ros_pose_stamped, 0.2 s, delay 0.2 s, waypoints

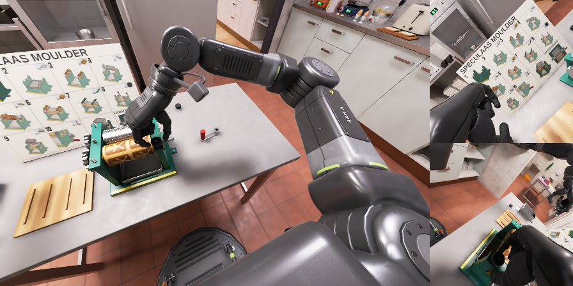R 410 -2 957, 0 0 -100, -17 98 0, 20, tips 15 23 124, 15 71 125, 7 44 74, -10 40 66, -21 39 59. L 512 378 1013, 0 0 -100, -98 19 0, 17, tips 17 -24 106, 17 -69 107, 6 -44 74, -10 -40 66, -21 -40 59. Base. Camera 141 -32 1266, 53 -29 -80, -40 -91 6
right_pose: {position: {x: 0.4102, y: -0.0017, z: 0.9572}, orientation: {x: -0.087, y: 0.996, z: -0.001, w: 0.001}}
right_gripper: {position: 0.0197}
right_thumb: {thumb_x: 0.0151, thumb_y: 0.0225, thumb_z: 0.1242}
right_index: {index_x: 0.0153, index_y: 0.0708, index_z: 0.1250}
right_middle: {middle_x: 0.0065, middle_y: 0.0436, middle_z: 0.0739}
right_ring: {ring_x: -0.0100, ring_y: 0.0401, ring_z: 0.0661}
right_little: {little_x: -0.0210, little_y: 0.0389, little_z: 0.0592}
left_pose: {position: {x: 0.5123, y: 0.3782, z: 1.0129}, orientation: {x: 0.637, y: -0.771, z: 0.002, w: 0.000}}
left_gripper: {position: 0.0175}
left_thumb: {thumb_x: 0.0173, thumb_y: -0.0240, thumb_z: 0.1062}
left_index: {index_x: 0.0172, index_y: -0.0692, index_z: 0.1074}
left_middle: {middle_x: 0.0062, middle_y: -0.0438, middle_z: 0.0740}
left_ring: {ring_x: -0.0097, ring_y: -0.0404, ring_z: 0.0659}
left_little: {little_x: -0.0210, little_y: -0.0395, little_z: 0.0592}
base: {forward: 0.0000, left: 0.0000, turn_left: 0.000}

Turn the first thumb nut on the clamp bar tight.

right_pose: {position: {x: 0.4102, y: -0.0016, z: 0.9571}, orientation: {x: -0.313, y: 0.950, z: 0.000, w: 0.001}}
right_gripper: {position: 0.0196}
right_thumb: {thumb_x: 0.0153, thumb_y: 0.0221, thumb_z: 0.1243}
right_index: {index_x: 0.0152, index_y: 0.0705, index_z: 0.1250}
right_middle: {middle_x: 0.0065, middle_y: 0.0437, middle_z: 0.0741}
right_ring: {ring_x: -0.0100, ring_y: 0.0399, ring_z: 0.0659}
right_little: {little_x: -0.0207, little_y: 0.0389, little_z: 0.0592}
left_pose: {position: {x: 0.5122, y: 0.3786, z: 1.0121}, orientation: {x: 0.637, y: -0.771, z: 0.001, w: 0.000}}
left_gripper: {position: 0.0185}
left_thumb: {thumb_x: 0.0172, thumb_y: -0.0234, thumb_z: 0.1071}
left_index: {index_x: 0.0171, index_y: -0.0701, index_z: 0.1082}
left_middle: {middle_x: 0.0063, middle_y: -0.0440, middle_z: 0.0741}
left_ring: {ring_x: -0.0097, ring_y: -0.0404, ring_z: 0.0661}
left_little: {little_x: -0.0215, little_y: -0.0395, little_z: 0.0585}
base: {forward: 0.0001, left: 0.0002, turn_left: 0.000}
